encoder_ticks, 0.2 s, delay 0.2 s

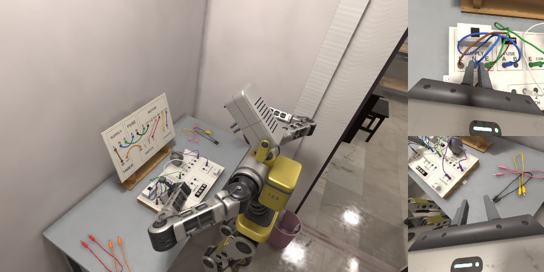R joints 103 121 -107 117 125 -61 -65, 308 -400 1017, 49 57 -66, 76 -65 1, 36. L joints 84 63 -115 133 26 -58 81, 410 195 910, 60 -13 -79, -21 -98 0, 11. Torso joints 450. Base. Camera -45 828 1960, 31 -71 -63, -86 -49 12
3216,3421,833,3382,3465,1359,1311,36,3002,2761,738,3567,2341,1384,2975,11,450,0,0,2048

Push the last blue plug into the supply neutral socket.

3216,3420,833,3382,3464,1359,1311,36,2981,2754,735,3552,2321,1392,2984,0,450,0,0,2048
